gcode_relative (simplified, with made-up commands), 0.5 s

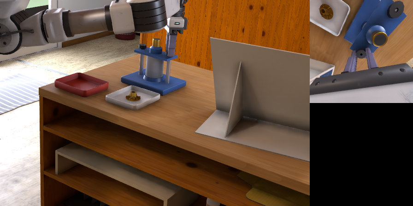R 776 94 132, -1 0 -100, 27 96 0, 25. Base. Camera -37 -1320 608, 44 81 -38, 89 -45 7

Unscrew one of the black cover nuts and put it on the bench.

G91 G1 X0.0 Y0.0 Z0.0 A0.2 B-0.4 C64.1 S14.7
